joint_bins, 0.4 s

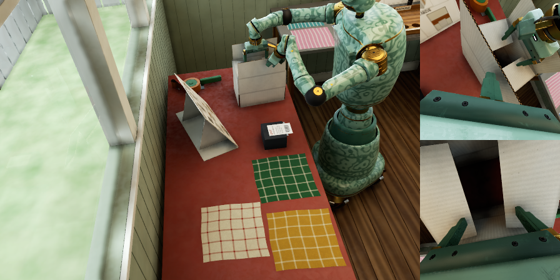R joints 90 25 -70 81 127 -132 3, 561 -144 193, 0 0 -100, 99 14 0, 108. L joints 85 28 -61 111 101 -97 74, 513 15 274, 36 -49 -80, -58 -79 22, 0. Torso joints 295. Base. Camera 744 1640 1353, 6 -72 -70, -99 3 -11

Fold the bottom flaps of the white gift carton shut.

128 128 128 128 128 128 128 250 130 122 125 124 127 127 131 0 128 128 128 128
